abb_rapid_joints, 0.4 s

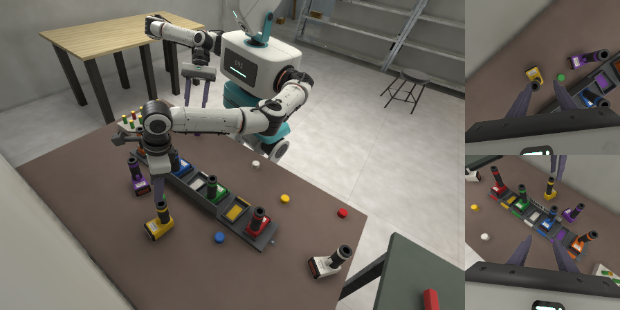R joints 102 33 -80 136 -104 76 63, 370 10 227, 44 42 -80, 69 -72 0, 56. L joints 97 24 -84 45 -92 92 5, 654 245 176, 13 -4 -99, -29 -96 1, 56. Torso joints 301. Base. Camera 779 674 747, -50 -51 -70, -77 63 9
T_ROB_R: MoveAbsJ [101.9,32.7,-79.6,135.8,-103.8,76.4,63.5], vmax, fine, tool0;
T_ROB_R: g_MoveTo 56.3;
T_ROB_L: MoveAbsJ [96.5,23.7,-84.4,45.3,-91.8,92.3,4.9], vmax, fine, tool0;
T_ROB_L: g_MoveTo 56.3;
Set_torso [300.9];
Set_base [0.0,0.0,0.0];

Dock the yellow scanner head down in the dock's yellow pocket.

T_ROB_L: MoveAbsJ [95.5,24.5,-85.1,42.9,-92.9,90.8,6.5], vmax, fine, tool0;
